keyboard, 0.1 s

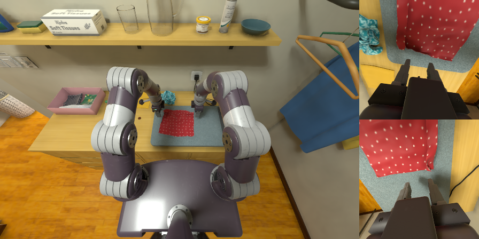R 119 674 490, 0 100 7, 0 -7 100, 46. L -139 673 490, 0 100 7, -7 7 -99, 46. Base. Head 0 57. Camera 1675, 0 84 54, 100 0 0

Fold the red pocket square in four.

R> a2 f1 s14 L> f1 s11 e1
